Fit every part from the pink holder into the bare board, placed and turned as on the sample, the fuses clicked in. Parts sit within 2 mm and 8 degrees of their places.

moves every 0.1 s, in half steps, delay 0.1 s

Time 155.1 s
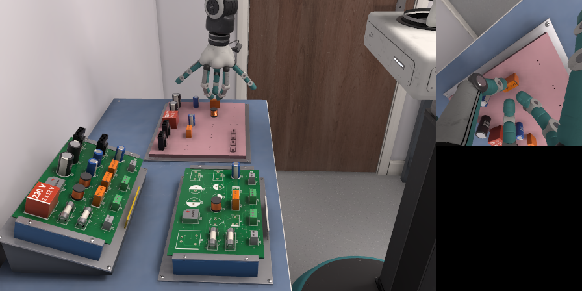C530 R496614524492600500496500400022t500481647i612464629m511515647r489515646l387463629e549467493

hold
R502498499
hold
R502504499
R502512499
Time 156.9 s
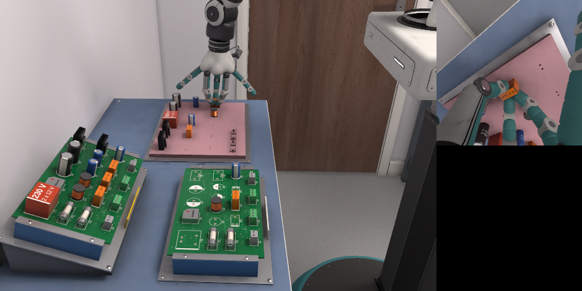C530 R496618524492600500495500400012t500486647i612464630m508511647r492511646l387463629e547470494

Rt500514491m493490492r506490493l506502505
Rt500514492i494502505l506502505
Ri494502505m494490494l506502505
Ri494502505l506502505
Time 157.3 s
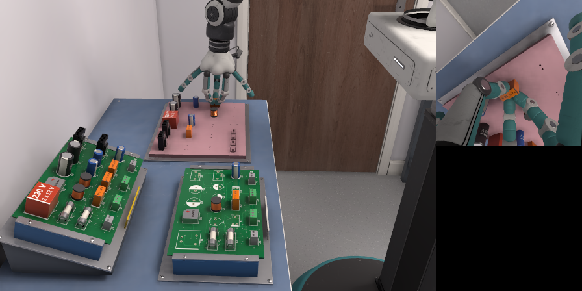C530 R496619524492600500495500400010t500487646i605466636m507511646r493511646l395466636e547470494

Ri494502504l506502504
Ri493502504r505490494l506502504
Ri494502504
Ri493502504l505502503
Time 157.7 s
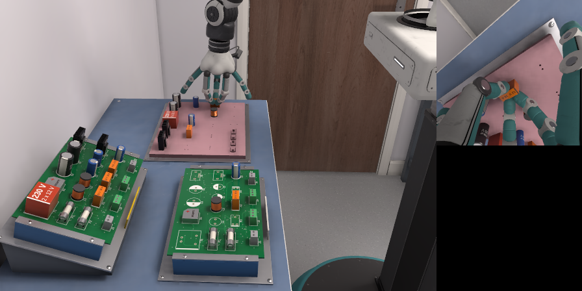C530 R496619524492600500495500400010t500487646i598468641m507511646r493511646l401468640e547470494

R501498497
hold
Ri497501501m495489493l503501502
hold
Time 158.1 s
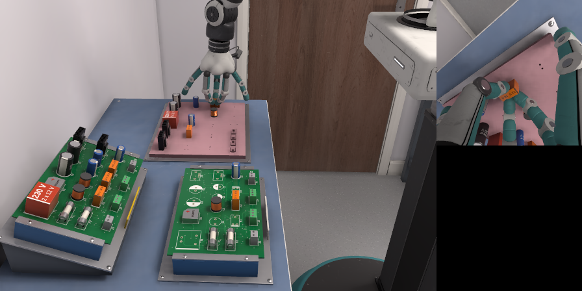C530 R496619523492600500496500400010t500487646i592470644m507511646r493511646l405469643e547470494

Ri497501501
R501488497
R502468495500498500500
R506454476500490500500l499500499
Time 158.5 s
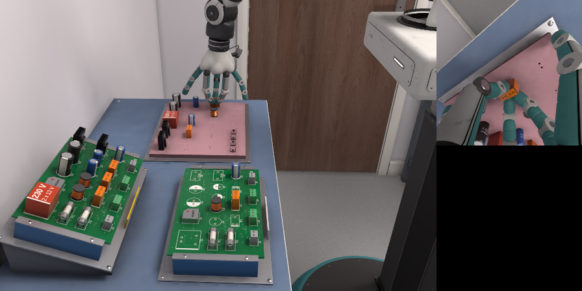C530 R496617523492600500496500400010t500487646i589471645m507511646r493511646l407470644e547470494

R508448445500478500500
R508456417502468499500
R511470401502462499500r504490495l502500501
R513482396500458500500
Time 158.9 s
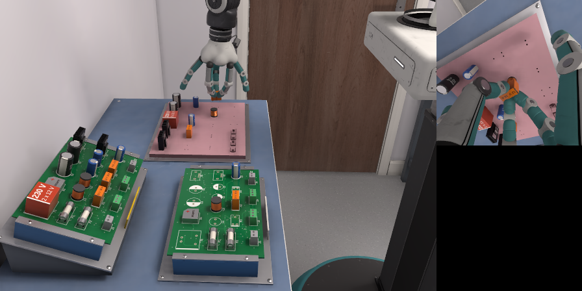C530 R497607507493600500518501402010t500487646i589471645m507511646r493511646l407470644e552459483

R512486394498458501500
R512488394500458500500
R512490394500458500500
R512490394499458498500
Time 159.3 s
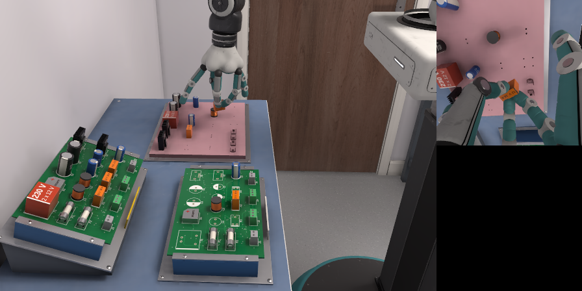C530 R500604484493600498548501412010t500487646i589471645m507511646r492511646l409470645e553453471

R512488394497456499500
R512488394498456501500m496489494
R513488396500458500500
R513488396500458500500
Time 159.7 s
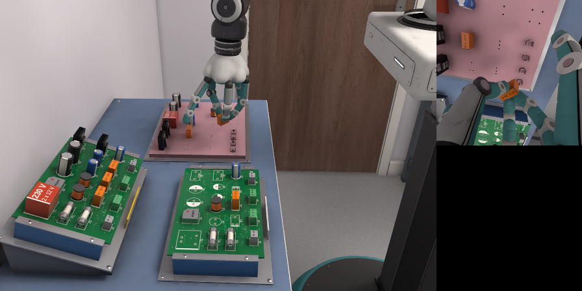C530 R502602460495600496574501433010t500487646i589471645m507511646r493511646l409470645e555450459

R512488394498458501500
R513488396498458501500
R511488397498458501500
R511490397499458498500
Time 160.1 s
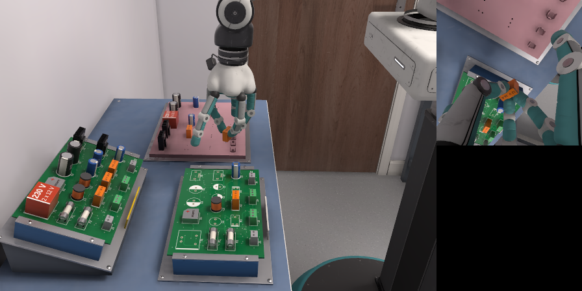C530 R505600437496600495592502460010t500487646i589471645m507511646r493511646l409470645e557449447

R513492396499458498500
R512504399498458501500
R510520406498462501500
R510538432498472501500
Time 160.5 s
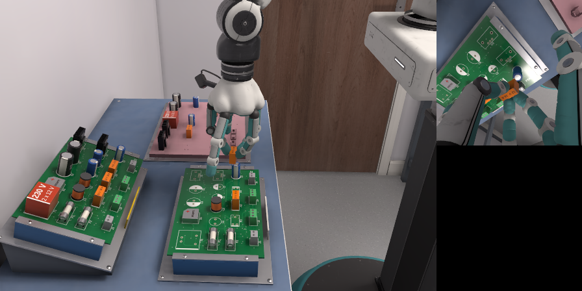C530 R507601417498600494599501487010t500487646i589471645m507511646r493511646l409470645e558450439

R504550466498486501500
R502542493
R501518502
R503502503
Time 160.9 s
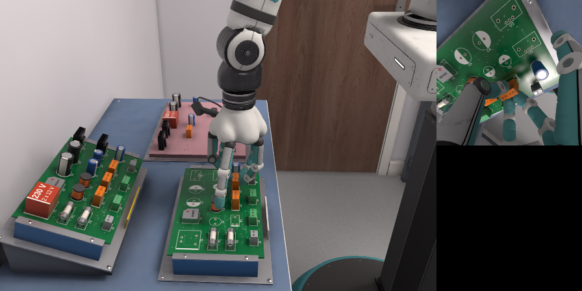C530 R507610410498600494600501496010t500487646i589471645m507511646r493511646l409470645e552456432

hold
hold
hold
Rt500515491r503489494
R501498504
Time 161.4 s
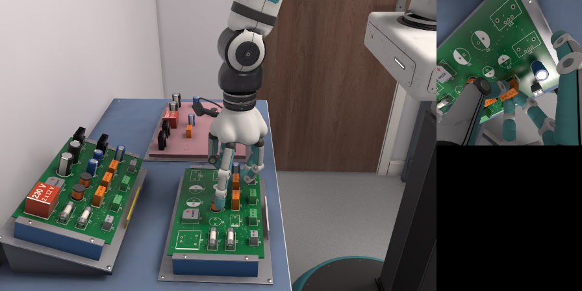C530 R507610410498600494600502496010t500487646i589471645m507511646r493511646l409470645e552456432

hold
R501498504
hold
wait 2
R503500503497500499500
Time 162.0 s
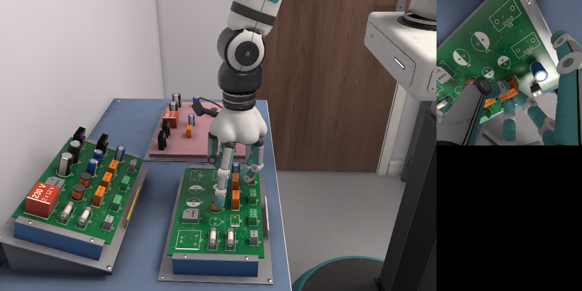C530 R507610410498600494600502496010t500487646i589471645m507511646r492510646l409470645e552456432

R503502503m497489494
R501504504
R501502502
R503502501
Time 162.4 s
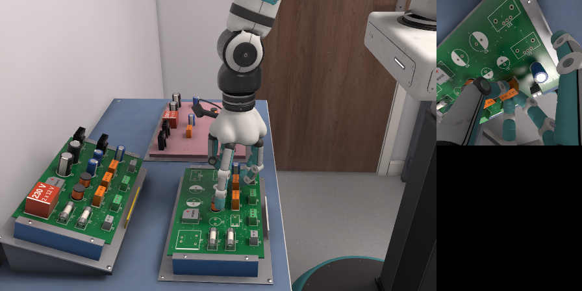C530 R507611411499600492600501496010t500487646i589471645m508511646r492510646l409470645e551457432

R503504501
R503504501
R501502502
hold
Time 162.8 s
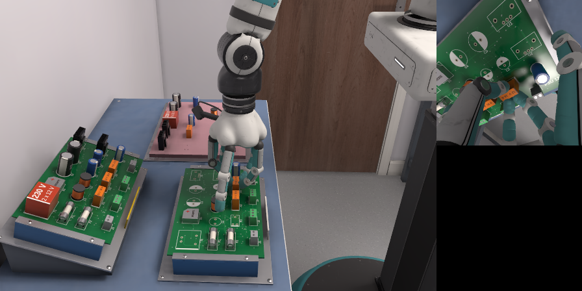C530 R507612410499600493600501496010t500487646i589471645m508511646r492510646l409470645e550458432

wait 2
R503500501t500507496m499494497r501495497
R503502501t500499500m500499500r500499500
Rm500501500r500501500
Rm501501500r499501500
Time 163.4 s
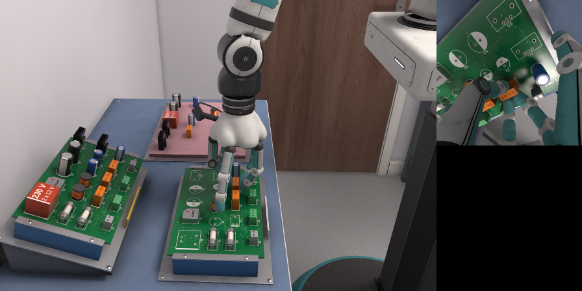C530 R507612410499600493600501496012t500485647i589471645m508511646r492511646l409470645e550458432

Rt500500499
Rt500499500m501501500r499501500
R501498502t500498500m502502500r498502500
R501496502t500498500
R501494502i502499499l499500499
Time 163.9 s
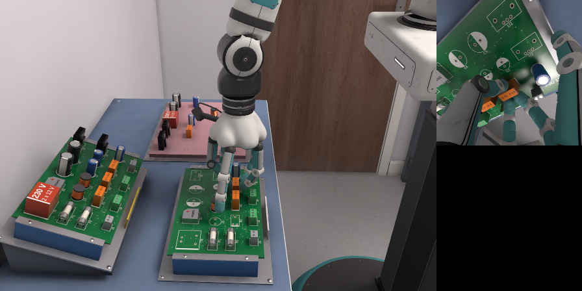C530 R507612410499600493600501496016t500483647i589471645m509513646r491513646l409470645e550458432

R501490504i511496494l489497493
R501474508500504500500i516495491l484495490
R500458517500514500500t500498500i515495490m502502500r499502500l485495490
R499460541500534500500t500497500i513496490m502503500r498503500l488496491
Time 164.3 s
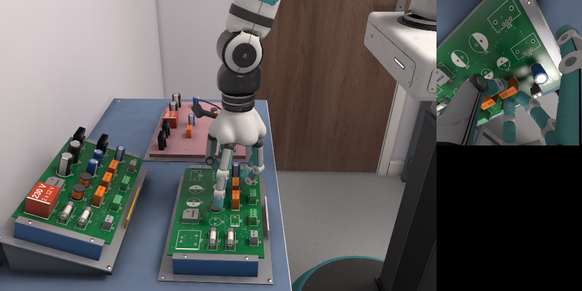C530 R507608411499600493600501493019t500482646i601467639m510514646r490514646l397466638e553455434

R495474564500554500500t500497500i509497493m502503500l495498495
R493490576502564499500i506498495l494498494
R492500578502566499500i503499497l496499496
R492506578502566499500
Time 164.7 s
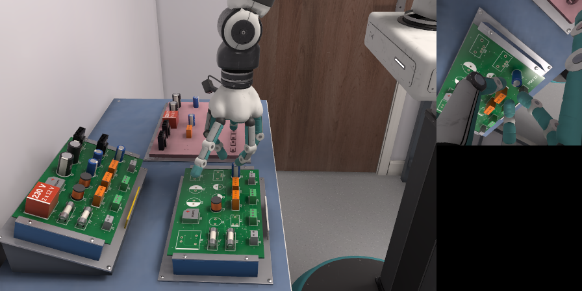C530 R505604425496600494589501454025t500479646i612464630m512517646r488517646l389464631e554452442

R492508578502566499500
R492508578502568499500i502499498
R492508578501568497500i502499498
R492508578501566497500
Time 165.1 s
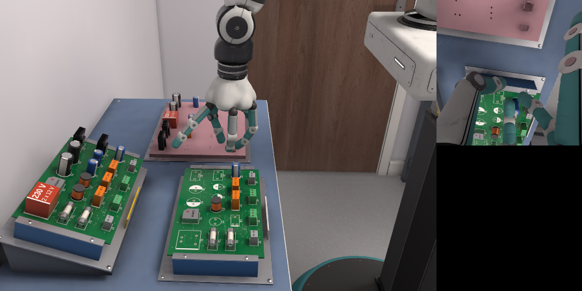C530 R503606442495600497555500417026t500479646i609465633m512517646r488517646l387463629e552453450

R492508578502566499500i504499496
R494508578502568499500
R494508578501568497500
R492508578501566497500
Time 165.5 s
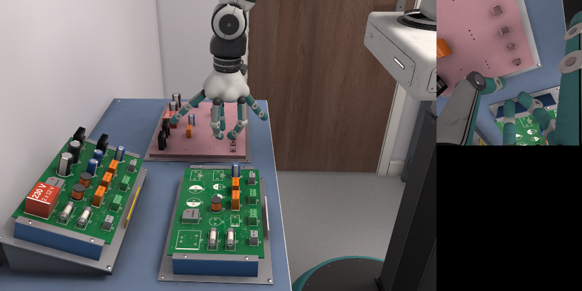C530 R501608459496600500507500400026t500479646i609465633m512517646r488517646l387463629e549455458

R492508578499566498500
R492508578499568498500
R492508578500568500500
R492508578500566500500
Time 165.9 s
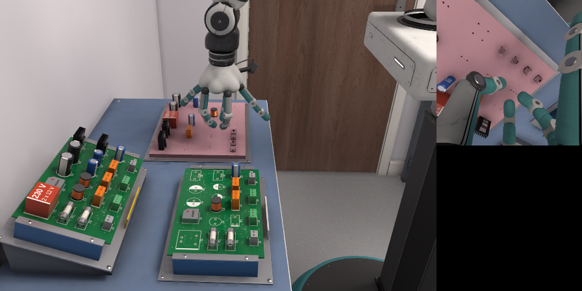C530 R499610476498600501457500410026t500479646i609465633m512517646r488517646l387463629e547458468

R494510578499566498500
R492508578499568498500
R492508578499568498500
R491508576500566500500
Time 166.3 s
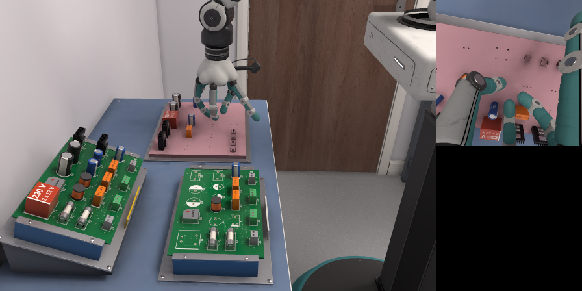C530 R497613493500600500418500442026t500479646i609465633m512517646r488517646l387463629e546462477

R492508572500562500500
R494504561500552500500
R497504546500538500500
R499502524500520500500
